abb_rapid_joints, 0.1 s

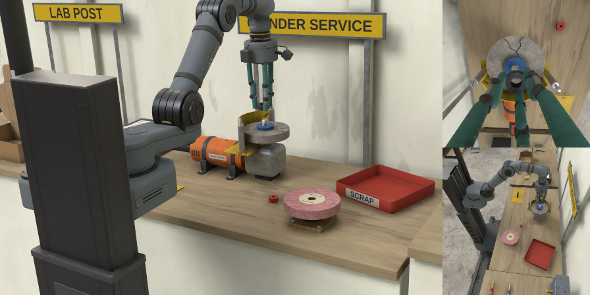R joints 20 -22 37 64 -28 93 -161, 648 -37 243, 1 0 -100, -71 -70 -1, 38. Torso joints 747. Camera -927 -972 753, 77 54 -33, 55 -83 -6
MoveAbsJ [19.9,-22.0,37.4,64.1,-27.9,93.4,-160.6], vmax, fine, tool0;
g_MoveTo 37.6;
Set_torso [747.4];

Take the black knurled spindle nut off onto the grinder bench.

MoveAbsJ [19.5,-25.2,31.4,72.8,-26.5,90.0,-147.0], vmax, fine, tool0;
g_MoveTo 32.1;
